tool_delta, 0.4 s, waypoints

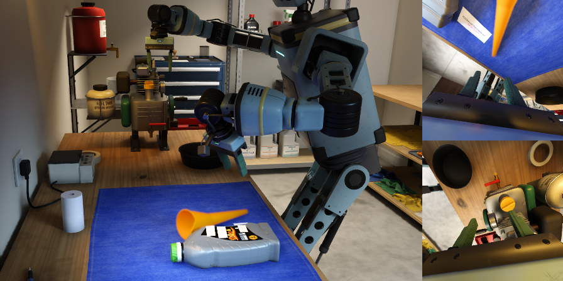R -199 229 1769, 0 100 1, -100 0 -10, 70. L 76 417 1141, 34 89 30, -66 0 75, 52. Base. Camera 1353, 1 29 96, 100 -2 0

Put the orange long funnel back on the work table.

R496446479501500500500 L500500500 B500500500
